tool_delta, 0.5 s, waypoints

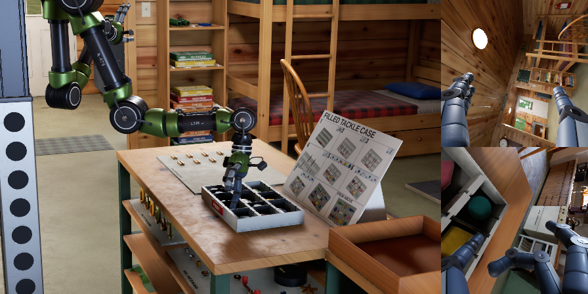R 31 632 1800, -26 61 -75, -20 -79 -58, 62, tips 0 -61 144, 12 59 147, -12 -22 98. L -382 240 2856, 35 -29 89, 10 96 27, 126, tips 0 75 145, 12 -74 147, -12 -74 147. Base. Camera 718, 0 26 97, 100 -1 0

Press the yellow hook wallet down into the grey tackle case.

R499531475500500500501t500500501i500500500m500500500 L500500500i500500500m500500500 B500500500
